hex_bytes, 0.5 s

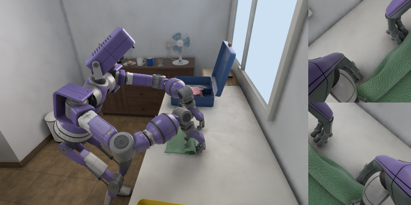R 147 667 690, -24 97 6, 97 24 -4, 43, tips 15 18 125, 21 76 125, 4 76 125, -13 76 122. L 182 667 849, -24 97 5, -89 -24 38, 44, tips 15 -17 125, 21 -76 125, 4 -76 125, -13 -77 121. Base. Camera 690, -4 49 87, 100 7 0

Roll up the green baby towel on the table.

82177B8187B97EB8026C08007DE80080081E80080081E80080082080081788681684A7FB8026BF8008198038007E08008007E08008007E0800800800800
